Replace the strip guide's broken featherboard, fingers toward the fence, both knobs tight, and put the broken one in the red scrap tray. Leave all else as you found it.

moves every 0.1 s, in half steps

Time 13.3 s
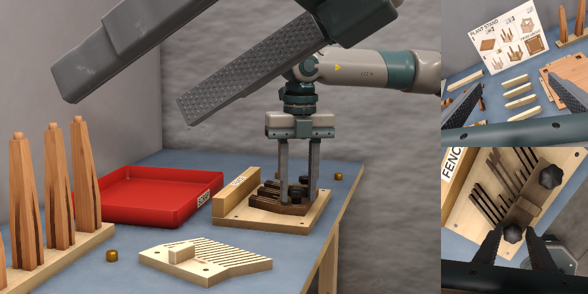C512 R537587541500600500600500498044e620526557 L484511348420555525544524586128e539530268

R501498501500654500500
R501498499500650500500
R503498500500616500500
R503498500500570500460
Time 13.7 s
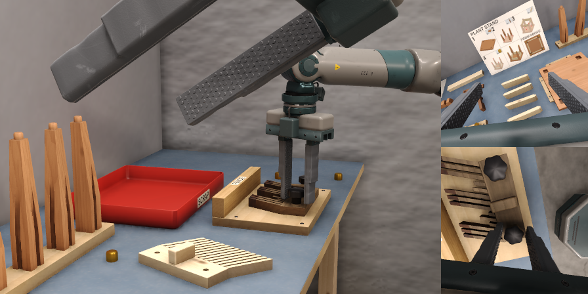C512 R537586541500600500571500430044e620525557 L484511348420555525544524586128e539530268

R503498500500530500460
R503498500500510500464
hold
hold
hold
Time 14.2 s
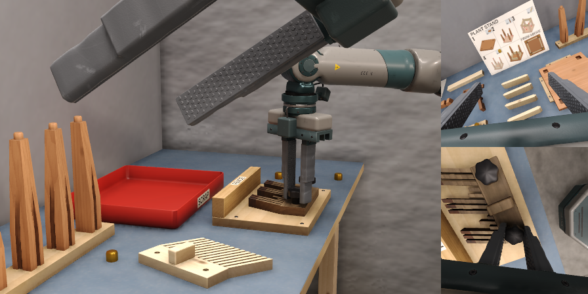C512 R536586542500600500565500424032e620525557 L484511348420555525544524586128e539530268

R503498500500452500500
R503498500500404500500
R503498500500366500500
R504498498500350500500
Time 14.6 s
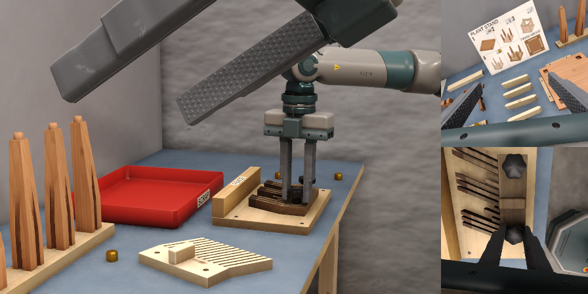C512 R536586542500600500593500464032e620526557 L484511348420555525544524586128e539530268

R504498498500346500500
R506498497500344500500e496500499
R506498497500344500500
R507498498500344500500
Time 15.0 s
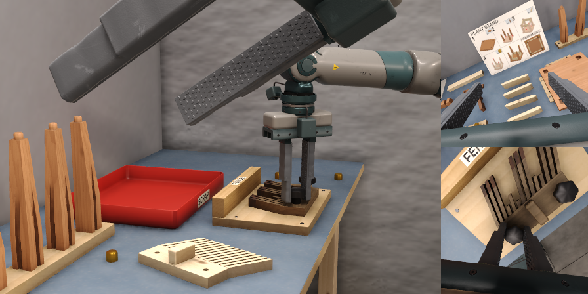C512 R536586542500600500589500546032e620526557 L484511348420555525544524586128e539530268

R508498497500344500500
R508498497500344500500
R510498498500344500500
R510498498500344500500
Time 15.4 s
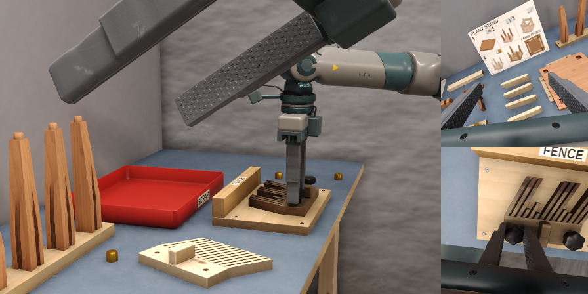C512 R535586541500600500524500597032e620527557 L484511348420555525544524586128e539530268

R511498500501344499500
R510498501501344499500e499496499
R511498502501344499500
R510498504501344499500
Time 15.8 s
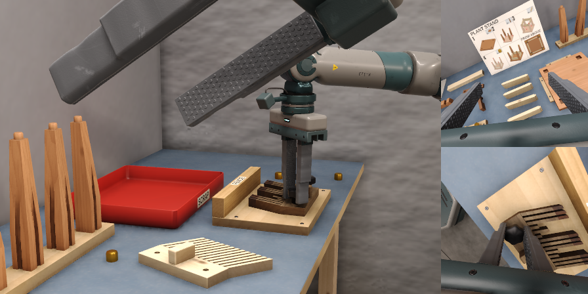C512 R535586541500600499442500582032e619527557 L484511348420555525544524586128e539530268

R510498504501344499500
R509498505501344499500
R509498505501344501500
R507498507501344501500
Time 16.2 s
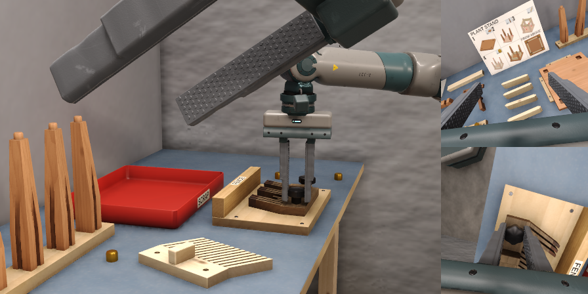C512 R536586541500600499401500510032e619528557 L484511348420555525544524586128e539530268

R507498507501344501500
R507498507501346501500
R504498507501346501500e500500500
R504498507501344501500e500494500
